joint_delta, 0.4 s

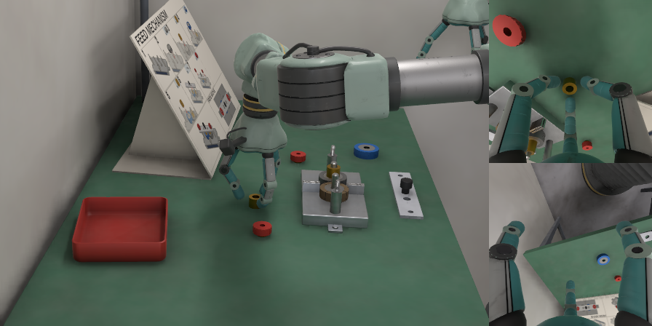R joints 98 33 -88 99 -122 116 118, 501 -145 173, 0 0 -100, 0 100 0, 142, tips 0 -82 147, 71 41 147, -71 41 147. L joints 80 58 -89 91 -126 97 48, 512 387 25, 2 0 -100, 71 70 1, 37, tips 0 27 147, 23 -13 147, -23 -13 147. Torso joints 377. Base. Camera -421 1199 605, 70 -59 -39, -63 -77 3

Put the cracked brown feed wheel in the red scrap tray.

R499500500500500500500500 L571563503633510490347527t500514500i513493500m487493500 B500500500
